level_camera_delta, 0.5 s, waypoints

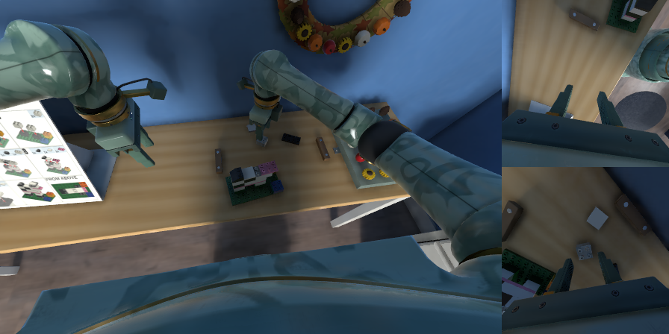R 41 464 384, 0 100 0, 45 0 89, 47. L -236 347 225, 1 100 0, 29 0 -96, 47. Base. Camera 528, 0 88 47, 100 0 0

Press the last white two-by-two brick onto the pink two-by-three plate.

R501507500500500500500 L500500500 B500500500
